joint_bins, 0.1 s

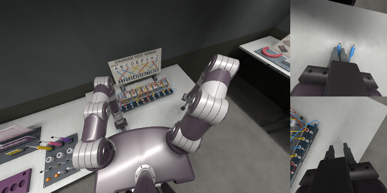R joints 37 27 37 113 0 -24 0, 366 -422 182, 37 -28 -89, -61 -80 0, 32. L joints -5 82 -1 116 40 15 158, 229 135 19, -48 -12 -87, -24 97 0, 11. Torso joints 846. Base. Camera 11 -12 907, 52 -8 -85, -15 -99 0

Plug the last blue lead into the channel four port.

128 128 128 128 128 128 128 87 125 112 131 141 138 121 120 0 128 128 128 128
